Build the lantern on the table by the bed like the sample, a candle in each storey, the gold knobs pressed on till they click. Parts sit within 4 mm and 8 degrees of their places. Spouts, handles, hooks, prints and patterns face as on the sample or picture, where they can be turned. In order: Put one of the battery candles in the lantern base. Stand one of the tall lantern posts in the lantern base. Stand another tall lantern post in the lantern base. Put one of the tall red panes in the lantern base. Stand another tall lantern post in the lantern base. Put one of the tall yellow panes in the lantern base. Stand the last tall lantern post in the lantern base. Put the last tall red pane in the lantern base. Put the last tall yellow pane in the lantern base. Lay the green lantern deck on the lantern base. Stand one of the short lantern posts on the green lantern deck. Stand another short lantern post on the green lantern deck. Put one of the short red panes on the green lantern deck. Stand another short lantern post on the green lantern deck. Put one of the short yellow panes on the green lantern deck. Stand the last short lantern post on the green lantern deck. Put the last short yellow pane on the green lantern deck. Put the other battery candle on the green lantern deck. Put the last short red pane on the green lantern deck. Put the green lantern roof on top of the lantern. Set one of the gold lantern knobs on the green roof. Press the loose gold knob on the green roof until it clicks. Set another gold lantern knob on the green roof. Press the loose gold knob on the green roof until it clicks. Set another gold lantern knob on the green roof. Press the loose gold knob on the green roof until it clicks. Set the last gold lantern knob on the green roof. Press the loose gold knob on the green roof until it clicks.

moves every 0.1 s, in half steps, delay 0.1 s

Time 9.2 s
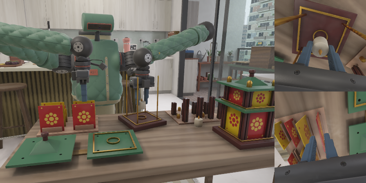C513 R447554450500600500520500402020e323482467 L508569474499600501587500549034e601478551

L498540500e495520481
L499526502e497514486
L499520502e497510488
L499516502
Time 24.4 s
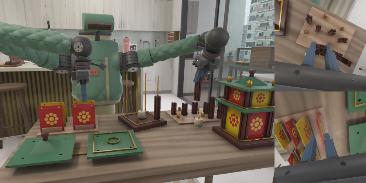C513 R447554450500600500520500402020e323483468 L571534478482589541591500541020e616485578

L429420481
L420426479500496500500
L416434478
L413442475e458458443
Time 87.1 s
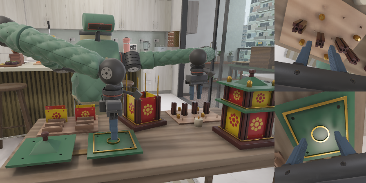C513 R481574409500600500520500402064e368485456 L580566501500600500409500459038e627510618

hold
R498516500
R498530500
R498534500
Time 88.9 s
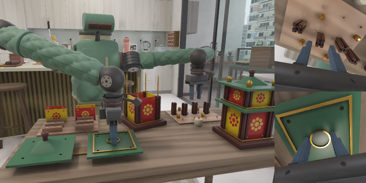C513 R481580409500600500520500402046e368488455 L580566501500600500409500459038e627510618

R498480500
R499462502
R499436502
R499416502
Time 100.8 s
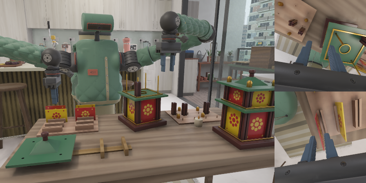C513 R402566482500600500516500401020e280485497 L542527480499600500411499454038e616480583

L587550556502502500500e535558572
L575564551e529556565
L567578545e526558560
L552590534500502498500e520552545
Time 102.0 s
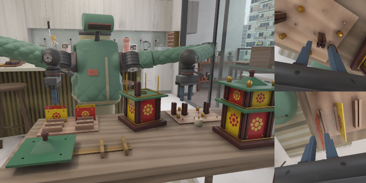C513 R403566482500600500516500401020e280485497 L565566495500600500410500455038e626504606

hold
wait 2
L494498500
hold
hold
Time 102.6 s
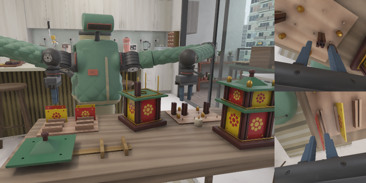C513 R403566482500600500516500401020e280485497 L565566495500600500410500456038e626503605

hold
L497514503
L497528503
L499538502
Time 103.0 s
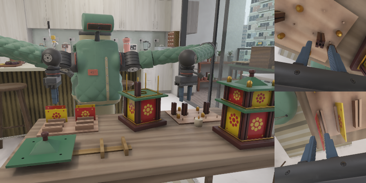C513 R403566482500600500516500401020e280485497 L565569495500600500410500456038e626504605

L500536500
L498528500
L498520500
Le497490488
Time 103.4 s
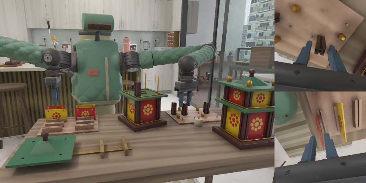C513 R403566482500600500516500401020e280485497 L565575495500600500410500456038e626506604

hold
hold
L499502502
hold
hold
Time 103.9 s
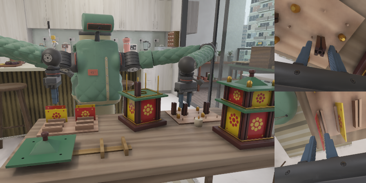C513 R403566482500600500516500401020e280485497 L565575495500600500410500456038e626505604

hold
L499502502
hold
L499500502
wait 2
L499500502500500500462
hold
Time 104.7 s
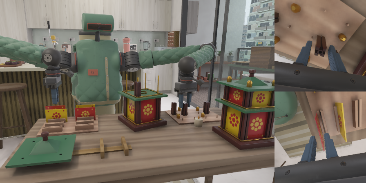C513 R403566482500600500516500401020e280485497 L565575495500600500410500456038e626505605

hold
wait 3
L498500500
L498498500
L498488500
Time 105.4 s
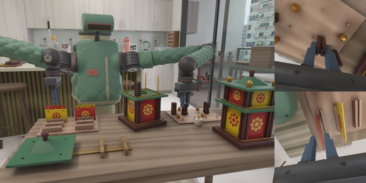C513 R403566482500600500516500401020e280485497 L565575495500600500410500456020e626505604

L499474502
L496454501
L492432500
L478416495e493464481
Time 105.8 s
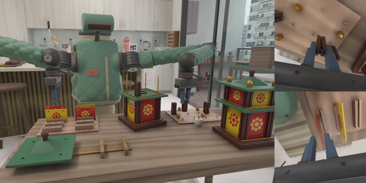C513 R403566482500600500516500401020e280485497 L564566495500600500410500455020e626504605

L461408493e488450468
L444406490500498500500
L431418489
L422426485
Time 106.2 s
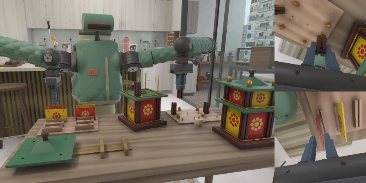C513 R402566482500600500516500401020e280485497 L554547493500600500411500455020e623494598

L415432483500498500500e470436429
L411438482e465432428
L405444483500498500500e462436425
L402450482e460440424
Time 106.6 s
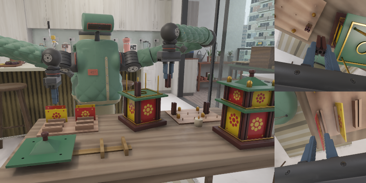C513 R402566482500600500516500401020e280485497 L535534489500600500411500454020e617481585

L402452482e453442423
L404454481500498500500e450442426
L402452482e448444427
L402452482e444444428
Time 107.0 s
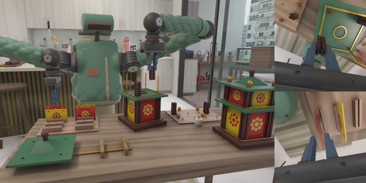C513 R402566482500600500516500401020e280485497 L515523485501600500412501453020e607469571

L407454483500498502500e441446432
L409458484e440452437
L416466484e443460440
L433482488e454472448
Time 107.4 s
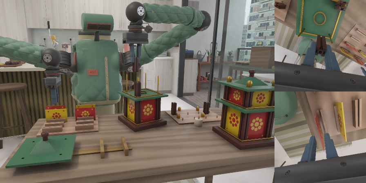C513 R402566482500600500516500401020e280485497 L496514481500600501412501452020e595458558

L459502492498498500500e470486464
L481512499
L494510501
hold
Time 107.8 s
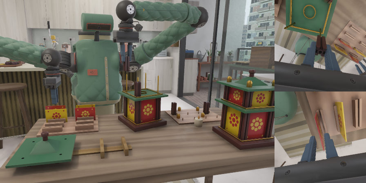C513 R402566482500600500516500401020e281485497 L489515479500600500413500451020e591456554

hold
hold
hold
hold
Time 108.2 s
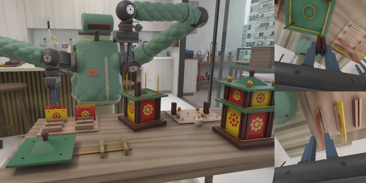C513 R402566482500600500516500401020e280485497 L489515479500600500413500451020e591456554

L505502503
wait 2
L503500503
hold
R500504502 L500502502
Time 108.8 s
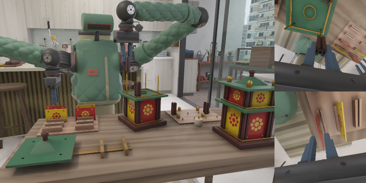C513 R402566482500600500516500401020e280485497 L490515479500600500413500451020e591457554

R500514502 L500514502
R500526502 L501526504502500500500
R500534502 L501534504
R500534502 L500538502e501512487
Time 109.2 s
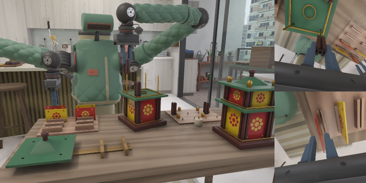C513 R402571482500600500516500401020e281487496 L490519479500600501413501451020e592459553

R501528504 L501556504e502518485
R501518504e502518491 L501572504e505526480
R500510502 L501576504e504530476
L500570502e503526479
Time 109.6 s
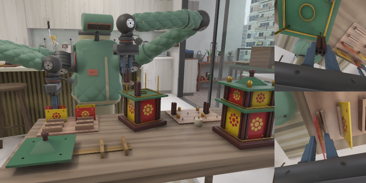C513 R402575482500600500516500401020e281490494 L490533479500600501413501451020e593463550

L500550502e502520483
L503532503e501514489
L503514503
hold
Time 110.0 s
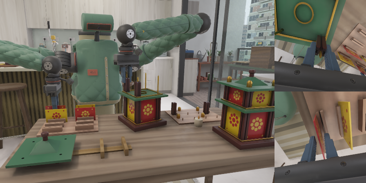C513 R402575482500600500516500401020e281490494 L490540479500600501413501451020e593466548

hold
hold
R502500501500500500480 L500502502500500500518
hold
hold
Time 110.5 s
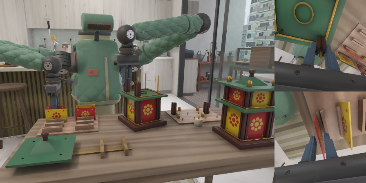C513 R402575482500600500516500401002e281490494 L490540479500600501413501451034e593466548

hold
L501490504
R500498502 L501470504
R501488504 L507448504e499484513
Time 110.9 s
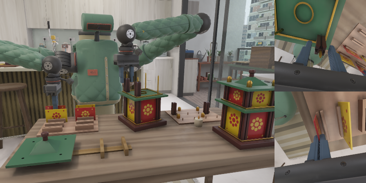C513 R402575482500600500516500401002e281490494 L490538479500600501413501451038e593465549

R501474504 L514432507e502478522
R505456503500502500500 L536432513498504500500e518488539
R511438501500504500500 L572446523500510500500e539510556
R532430498500512500500 L599474530500514500500e558530572
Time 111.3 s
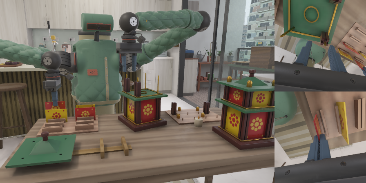C513 R403566482500600500515500401002e280487496 L497524482500600501411501454038e598463558

R560430493500522500500 L609502532500516502500e561544575
R584434489500530502500 L609520532500516500500e558552574
R594442486500534500500 L607532532500514500500e554556573
R596448488500534500500 L601538532500514498500e549558570
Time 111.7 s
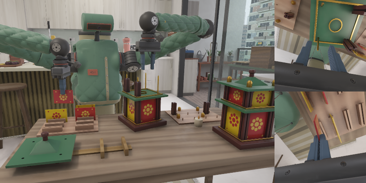C513 R418552479500600500495500400002e295473489 L520527488499600501407500464038e611474576

R596448488500536498500 L599544532500514498500e545560571
R598448487500538500500 L595556531500514498500e540564568
R598450487500536498500 L586568528500512500500e534562559
R600450487500536498500 L574580522500510500500e530562552
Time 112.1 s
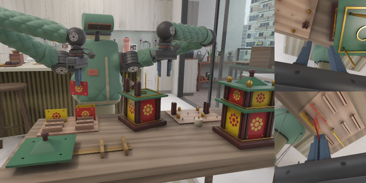C513 R439541477500600500468500405002e316459482 L540538494500600500404500474038e620488592

R595448486500536498500 L558590518500508500500e522556538
R594448486500538500500 L541596514500506498500e517548527
R594450486500536500500 L525594510500504498500e511540512
R595450486500536500500 L514580507e507528502
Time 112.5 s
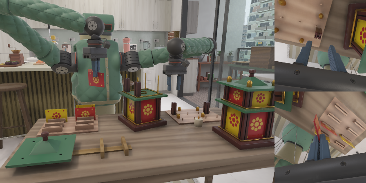C513 R460530473499600501444500417002e337448480 L551558497500600500402500478038e624499599

R595448486500536498500 L505558503e503516495
R596448488498536499500 L499530502
R594450488498536499500 L496512501
R592454489500536498500e601468509
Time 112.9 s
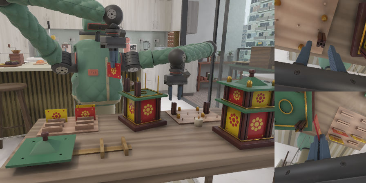C513 R481519470500600500425500434002e357440482 L552566497500600500402500478038e625501599

R588460488500534498500
R570478490500526500500
R540502494500516500500
R518512497500508498500
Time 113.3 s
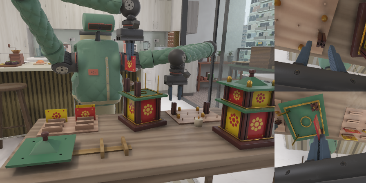C513 R496514468499600501413500450002e372436483 L552566497500600500402500478038e624501599

R504506499500504498500
hold
R497500503
hold
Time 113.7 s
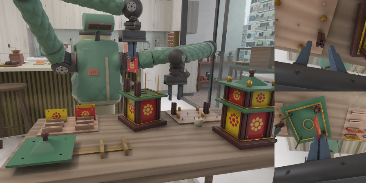C513 R497515468500600500412500452002e373436483 L551566497500600500402500478038e625501599

hold
hold
R494500500 L496500501
R492500500 L494500501
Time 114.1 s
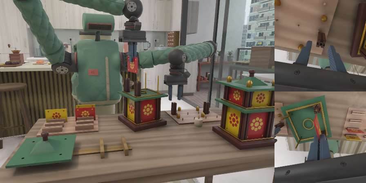C513 R497515468500600500412500452002e373436483 L552566497500600500402500478038e625501599

hold
hold
L498500500
hold
R499510502 L498508500
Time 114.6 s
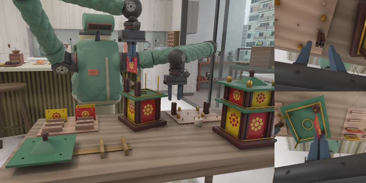C513 R496515467500600500412500452002e372436483 L551566497500600500402500478038e624501599

R498522500502500501500 L499522502
R498530500505500503500 L499534502
R498534500505500503500 L498538500
R498530500 L496532501
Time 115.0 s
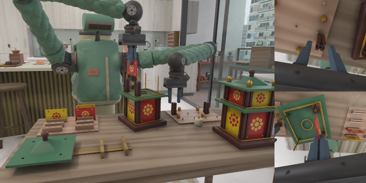C513 R496520467498600503412500452002e374438481 L551572497500600500402500478038e625503598

R496524501 L497522503
R496514501 L497512503
R500506498498500499500
R500504498
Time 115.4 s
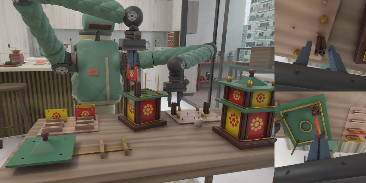C513 R496524467498600503412500452002e374440480 L551575497500600500402500478038e625504598

R500506500497500497500
R497514503497500497500
R495520503496500499500e512502499
R495532503e515506496
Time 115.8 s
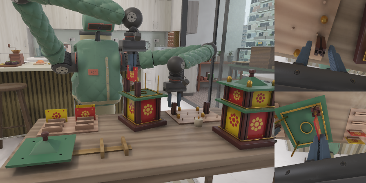C513 R496526467500600501412500452002e374439480 L551575497500600500402500478038e625504598

R499542504e517514487
R497552503e516522481
R496556501e518524481 L498502500
R496544501500500498500e515520486
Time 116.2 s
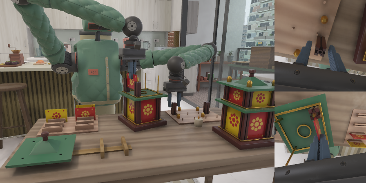C513 R496536467499600500413500452002e376442478 L551575497500600500402500478038e625504598

R499530502
R499514502
hold
R496502501
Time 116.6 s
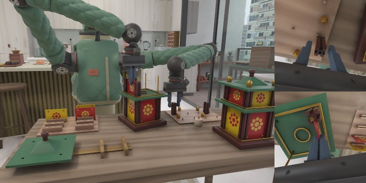C513 R496540467500600500412500452002e377443477 L551575497500600500402500478038e625504598

hold
R498502500500500500518 L498500500500500500462
hold
hold
